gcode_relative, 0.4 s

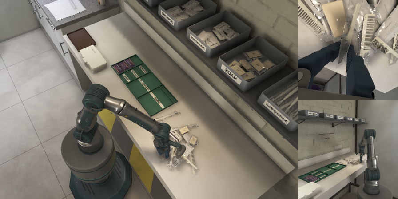R 357 -391 12, 7 -14 -99, 44 -88 15, 18. Base. Camera -61 -843 1422, 32 49 -81, 84 -55 0

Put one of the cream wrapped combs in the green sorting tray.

G91 G1 X0.0 Y1.3 Z0.1 A-1.0 B-0.5 C0.0 S14.6
